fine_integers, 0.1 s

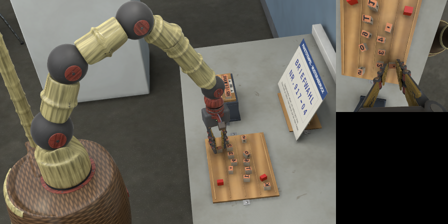R 589 13 37, 1 0 -100, -99 17 -1, 25. Camera 6 -1232 1385, 24 73 -64, 90 -41 -13
58933,1283,3697,-20237,23929,-72,2485

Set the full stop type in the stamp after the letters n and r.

58931,1282,3700,-20226,23921,-70,1514
